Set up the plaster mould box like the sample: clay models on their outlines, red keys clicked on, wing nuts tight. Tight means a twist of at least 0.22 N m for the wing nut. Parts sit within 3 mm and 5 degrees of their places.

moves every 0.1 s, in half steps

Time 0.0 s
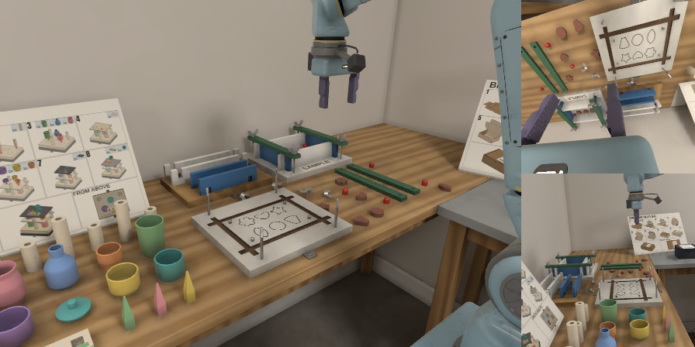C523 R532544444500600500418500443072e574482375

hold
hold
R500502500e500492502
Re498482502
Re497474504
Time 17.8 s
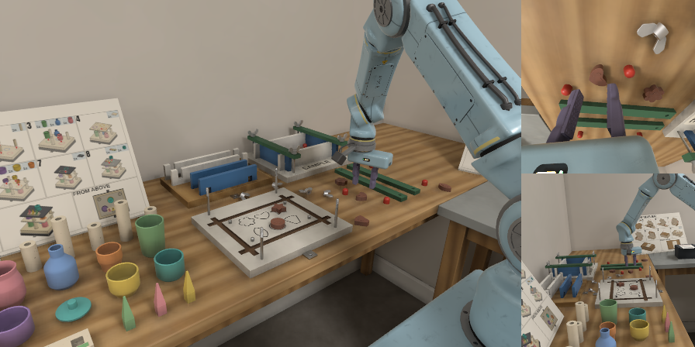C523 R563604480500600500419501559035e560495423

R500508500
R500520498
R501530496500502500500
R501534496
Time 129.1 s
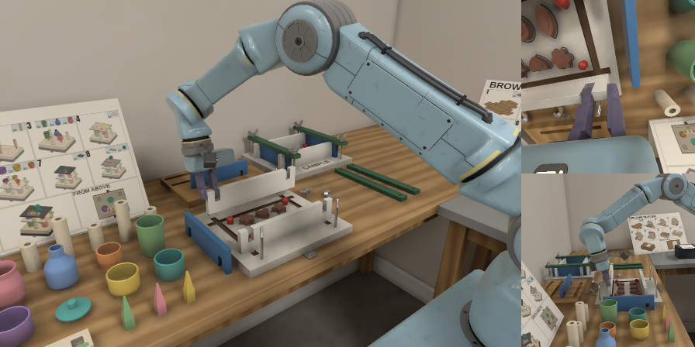C523 R468594437514597482419501441016e519508400

R502526498500500498500
hold
hold
hold
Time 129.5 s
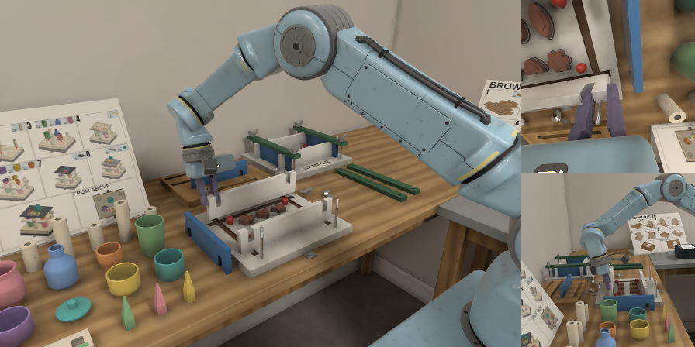C523 R469596437514597482419501441016e518510401

hold
R498512500501500496500
R498522500
R498522502503500496500
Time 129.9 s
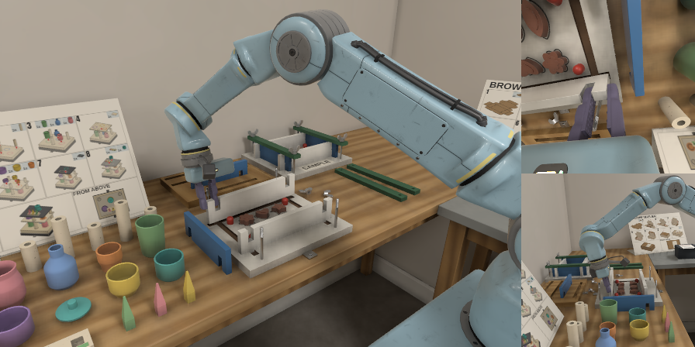C523 R468599438516597482419502441016e517512401

R500514500
R500508500
R500508500
hold
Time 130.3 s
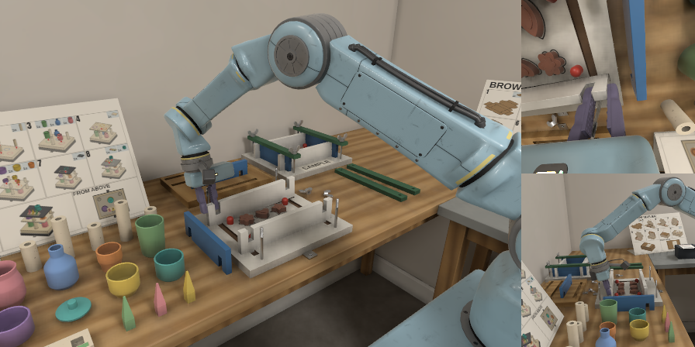C523 R468601438516597483419503441016e516513401

R498502498498500500500
R498500500498500502500
R500502500497500504500
hold
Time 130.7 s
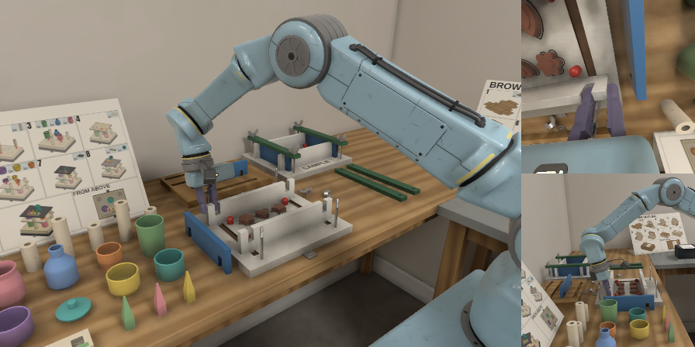C523 R468602438514597481419501441016e516513402

R502504500498500502500
hold
hold
R500504500500500502500
hold
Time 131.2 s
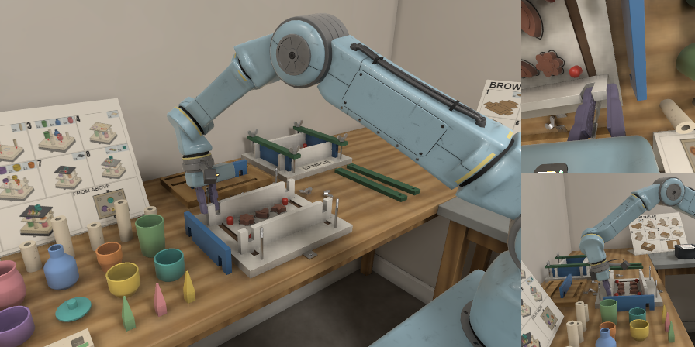C523 R468602438514597481419500441016e517513402

hold
R500504500498500502510
hold
hold
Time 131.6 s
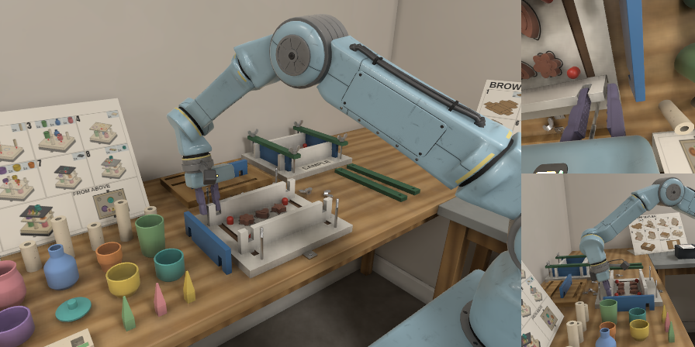C523 R467602437514597480419499441025e517513402

R504494503
R505486505
R503478505502500500494
R503474505
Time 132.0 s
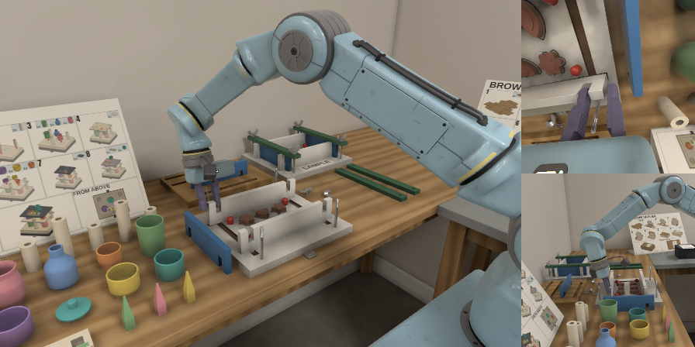C523 R468599437513597481419499441019e518512402

R502474502
R500478500
hold
R500496500
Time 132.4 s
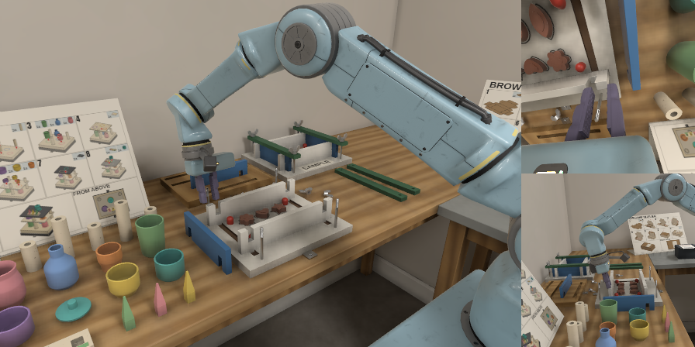C523 R468595437513597481419499441019e519509401

hold
hold
R500484500
R501470494
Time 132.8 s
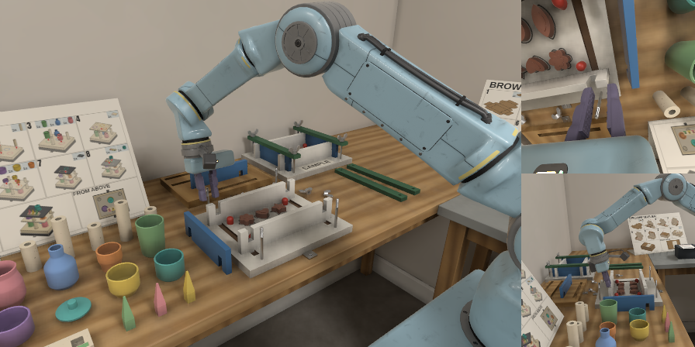C523 R468592437513597481419499441019e519509401

R508476465506500503500
R515494432513500508503
R518504414516500511500
R522510413516502511500
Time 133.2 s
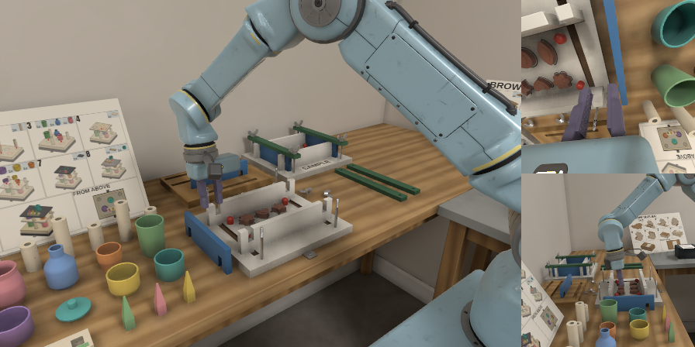C523 R471592423507599490419500441022e523496391

R522512413517502509500
R519510418517500509500
R512516445511500506500
R507522473506500503500
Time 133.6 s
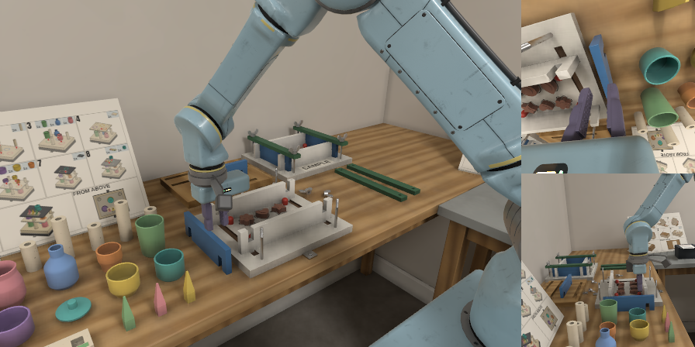C523 R475595408501600500419501442022e526488378

R502516490
R501504496
hold
hold
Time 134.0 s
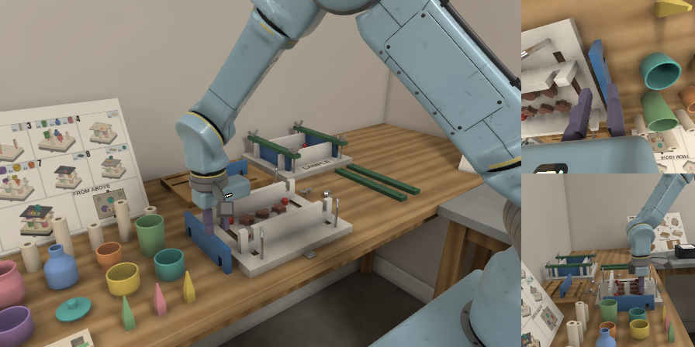C523 R475596407501600501419501441022e525488377

R500518502
R502536502
R502536502
R502524500
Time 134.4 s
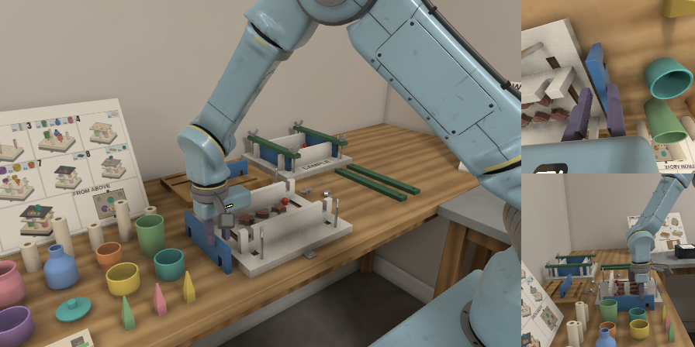C523 R475602408501600500419501441022e523491379

R502514500
hold
hold
R500498500500500502478
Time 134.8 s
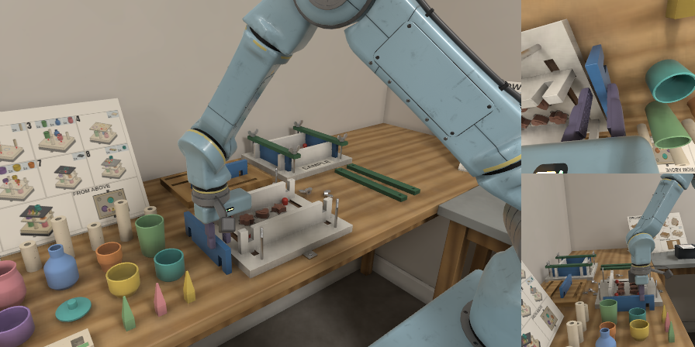C523 R475604408501600500419501441022e522492379

hold
hold
hold
hold
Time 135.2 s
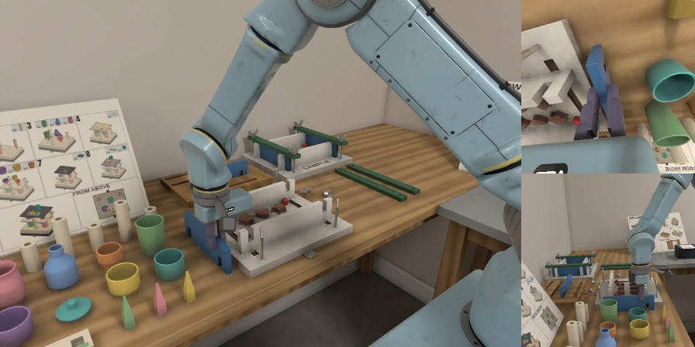C523 R475603408500600500419500441011e522491380

hold
hold
hold
R500486500
R500468500
